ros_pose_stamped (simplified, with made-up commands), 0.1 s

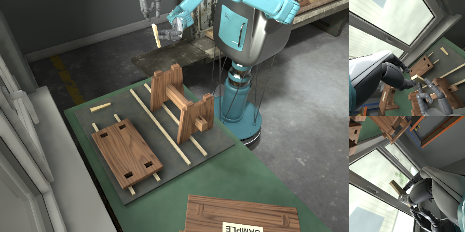R 619 83 392, 99 -1 14, -1 99 15, 7, tips 16 29 125, 16 58 126, 6 44 67. L 633 64 473, -4 22 -97, -99 -17 0, 15, tips 15 -26 125, 15 -68 126, 6 -43 74. Base. Camera 1107 972 986, -37 -58 -73, -85 53 0
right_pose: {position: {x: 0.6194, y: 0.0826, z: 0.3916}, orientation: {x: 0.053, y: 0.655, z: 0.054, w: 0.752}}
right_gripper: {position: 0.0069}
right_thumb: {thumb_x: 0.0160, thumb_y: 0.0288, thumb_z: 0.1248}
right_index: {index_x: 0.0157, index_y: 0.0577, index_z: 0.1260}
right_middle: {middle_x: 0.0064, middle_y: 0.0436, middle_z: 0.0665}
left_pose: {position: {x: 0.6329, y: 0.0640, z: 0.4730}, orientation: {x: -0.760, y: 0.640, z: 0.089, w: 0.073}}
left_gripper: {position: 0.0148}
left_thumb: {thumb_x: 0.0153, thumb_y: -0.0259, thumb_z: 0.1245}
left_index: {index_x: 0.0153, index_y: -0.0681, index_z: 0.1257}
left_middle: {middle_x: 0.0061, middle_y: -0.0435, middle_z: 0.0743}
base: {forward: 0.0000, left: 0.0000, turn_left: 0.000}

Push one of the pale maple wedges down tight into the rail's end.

right_pose: {position: {x: 0.6198, y: 0.0827, z: 0.3912}, orientation: {x: 0.053, y: 0.655, z: 0.054, w: 0.752}}
right_gripper: {position: 0.0000}
right_thumb: {thumb_x: 0.0159, thumb_y: 0.0365, thumb_z: 0.1230}
right_index: {index_x: 0.0171, index_y: 0.0513, index_z: 0.1238}
right_middle: {middle_x: 0.0064, middle_y: 0.0437, middle_z: 0.0667}
left_pose: {position: {x: 0.6335, y: 0.0649, z: 0.4710}, orientation: {x: -0.759, y: 0.640, z: 0.089, w: 0.073}}
left_gripper: {position: 0.0151}
left_thumb: {thumb_x: 0.0152, thumb_y: -0.0257, thumb_z: 0.1245}
left_index: {index_x: 0.0153, index_y: -0.0671, index_z: 0.1257}
left_middle: {middle_x: 0.0065, middle_y: -0.0435, middle_z: 0.0744}
base: {forward: 0.0001, left: 0.0001, turn_left: 0.000}
